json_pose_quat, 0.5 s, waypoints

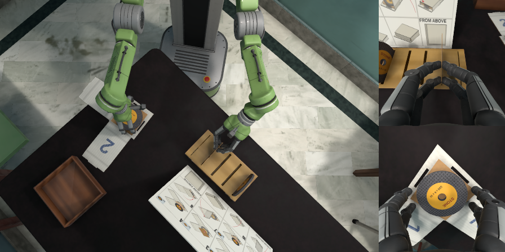R 604 -165 875, 0 0 -100, 96 28 0, 117, tips 19 -67 146, 18 67 147, -18 66 146, -18 -66 147. L 667 214 945, 59 -39 -71, -56 -83 0, 0, tips 19 5 146, 18 -7 146, -18 -6 146, -18 6 146. Base. Camera 810 119 1951, -19 -3 -98, -18 98 1
{"right": {"position": [0.604, -0.165, 0.875], "rotation": [0.001, -0.601, -0.799, 0.001], "gripper": 0.117, "thumb": [0.019, -0.067, 0.146], "index": [0.018, 0.067, 0.147], "middle": [-0.018, 0.066, 0.146], "ring": [-0.018, -0.066, 0.147]}, "left": {"position": [0.667, 0.214, 0.945], "rotation": [0.109, 0.885, -0.269, 0.365], "gripper": 0.000, "thumb": [0.019, 0.005, 0.146], "index": [0.018, -0.007, 0.146], "middle": [-0.018, -0.006, 0.146], "ring": [-0.018, 0.006, 0.146]}, "base": [0.000, 0.000, 0.000]}

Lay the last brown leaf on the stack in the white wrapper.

{"right": {"position": [0.592, -0.177, 0.937], "rotation": [0.011, -0.601, -0.796, -0.070], "gripper": 0.118}, "left": {"position": [0.667, 0.214, 0.978], "rotation": [0.108, 0.880, -0.279, 0.368], "thumb": [0.019, -0.005, 0.141], "index": [0.018, 0.009, 0.139], "middle": [-0.018, 0.009, 0.139], "ring": [-0.018, -0.007, 0.139]}}
